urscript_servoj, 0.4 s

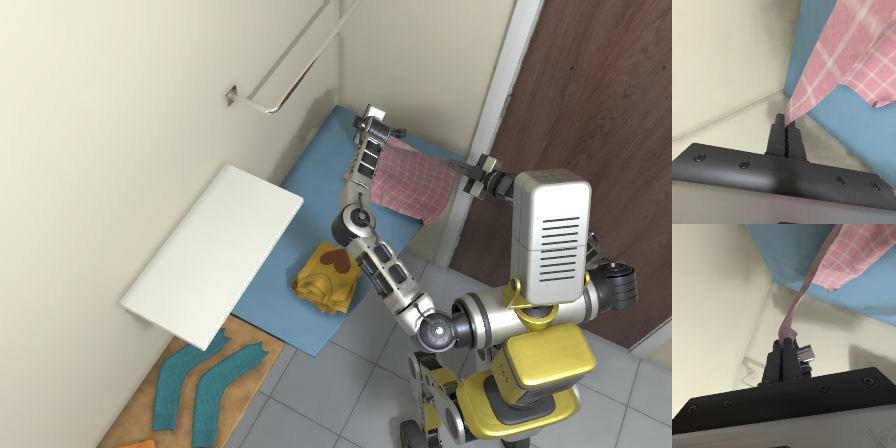R joints 41 19 -37 122 20 -68 -10, 518 -9 211, 81 51 -28, -58 60 -56, 2. L joints 108 26 -112 61 86 -44 -83, 724 187 209, 74 -9 -67, -53 54 -65, 2. Torso joints 327. Base. Camera -349 546 1554, 49 -12 -86, -25 -97 0
servoj([0.7223, 0.3284, -0.6531, 2.1342, 0.3547, -1.1947, -0.1714]) # right
rq_move(251) # right
servoj([1.8928, 0.4554, -1.9631, 1.0569, 1.5016, -0.7635, -1.4498]) # left
rq_move(251) # left
set_torso([0.327])
set_base([0.000, 0.000, 0.0000])

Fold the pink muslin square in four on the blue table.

servoj([0.6656, 0.3926, -0.6303, 2.0828, 0.3923, -1.0678, -0.2147]) # right
rq_move(254) # right
servoj([1.8341, 0.3461, -1.9955, 0.9208, 1.5322, -0.7235, -1.4724]) # left
rq_move(255) # left
set_torso([0.326])
set_base([0.000, 0.000, -0.0004])
